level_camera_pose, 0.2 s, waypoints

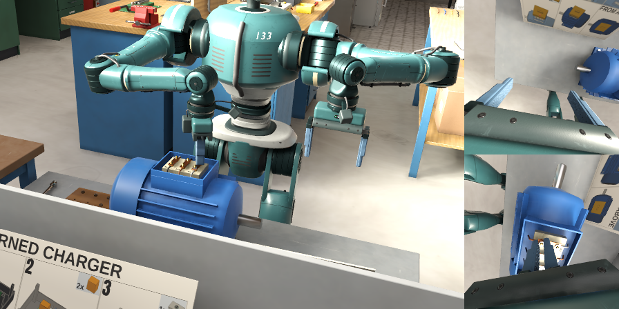R -51 594 1192, 0 100 0, 15 0 -99, 10. L 265 525 1101, -1 100 0, -95 -1 31, 110. Base. Camera 850, 2 44 90, 100 -5 0
R487648548500600500515500401010 L566631525499600500405499531110 B500500500

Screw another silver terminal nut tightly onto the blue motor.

R487649548500600500513500401000
